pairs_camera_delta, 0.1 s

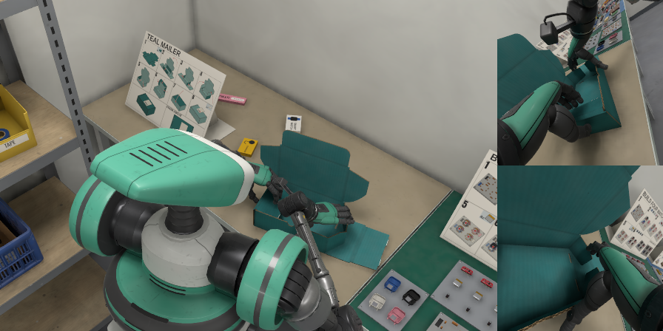R 215 183 1552, 6 67 74, 90 -36 25, 96, tips 15 -34 107, 21 128 109, 4 128 110, -12 129 106, -30 123 86. L 52 104 1602, 26 74 62, -94 3 35, 45, tips 15 -17 124, 21 -77 125, 4 -77 125, -13 -78 121, -28 -80 109. Base. Camera 1269, 0 -72 -70

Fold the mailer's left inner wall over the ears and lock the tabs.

R: position x=-1 y=+3 z=+5 rotation rx=-1.1 ry=-1.6 rz=+0.7 thumb thumb_x=+0 thumb_y=+0 thumb_z=+1 index index_x=+0 index_y=+0 index_z=+0 middle middle_x=+4 middle_y=-8 middle_z=+4 ring ring_x=+0 ring_y=+0 ring_z=+0 little little_x=+0 little_y=+0 little_z=+0 | L: position x=-1 y=-3 z=-1 rotation rx=-2.0 ry=+6.1 rz=-5.7 grip=+1 thumb thumb_x=+0 thumb_y=+0 thumb_z=+0 index index_x=+0 index_y=+0 index_z=+0 middle middle_x=+0 middle_y=-1 middle_z=+0 ring ring_x=+0 ring_y=+0 ring_z=+0 little little_x=+0 little_y=+0 little_z=+0 | base forward=+0 left=+0 turn_left=+0.0
